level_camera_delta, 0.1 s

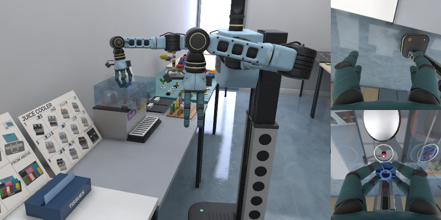R -210 387 1522, 17 98 -5, 28 1 96, 22, tips 18 -19 130, 19 20 130, -19 20 130, -19 -22 130. L 88 301 821, 0 100 0, 8 0 100, 112, tips 19 66 131, 19 -66 131, -19 -66 131, -19 66 131. Base. Camera 677, 1 33 94, 100 -2 0

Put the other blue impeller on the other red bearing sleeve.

R490550494501500502485t500505499i500488496m500489496r500514495 L500500501500500500500 B500500500
